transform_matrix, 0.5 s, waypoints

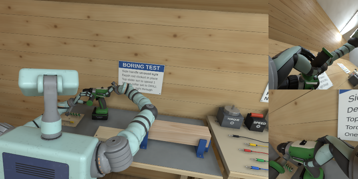R 695 8 218, -14 83 -55, 99 17 0, 53, tips 13 8 105, 18 74 105, 3 74 105. L 576 69 221, 20 -97 -13, -2 12 -99, 28, tips 12 -19 105, 18 -59 106, 3 -60 106. Base. Camera -345 -344 776, 89 12 -43, 16 -99 5
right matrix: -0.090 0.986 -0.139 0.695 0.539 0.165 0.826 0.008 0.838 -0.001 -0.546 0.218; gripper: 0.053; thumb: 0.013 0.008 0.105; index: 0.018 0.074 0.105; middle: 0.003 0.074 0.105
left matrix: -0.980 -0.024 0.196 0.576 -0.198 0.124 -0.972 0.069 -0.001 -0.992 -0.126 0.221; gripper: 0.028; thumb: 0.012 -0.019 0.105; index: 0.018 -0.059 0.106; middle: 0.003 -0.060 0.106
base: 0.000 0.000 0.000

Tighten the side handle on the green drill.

right matrix: -0.089 0.986 -0.139 0.695 0.540 0.165 0.825 0.009 0.837 -0.001 -0.548 0.216; gripper: 0.038; thumb: 0.016 0.045 0.095; index: 0.017 0.049 0.102; middle: 0.003 0.059 0.103
left matrix: -0.984 -0.123 0.126 0.576 -0.173 0.791 -0.586 0.065 -0.028 -0.599 -0.800 0.222; gripper: 0.010; thumb: 0.017 -0.052 0.091; index: 0.017 -0.037 0.097; middle: 0.004 -0.048 0.101
